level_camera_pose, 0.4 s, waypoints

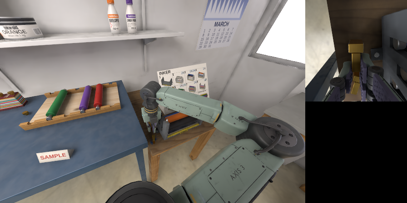R -7 475 341, 0 100 0, 95 0 30, 10. Base. Head -15 39. Camera 1355, 0 64 77, 100 0 0
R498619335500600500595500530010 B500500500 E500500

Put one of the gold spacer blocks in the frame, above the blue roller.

R499583339500600500599500485000
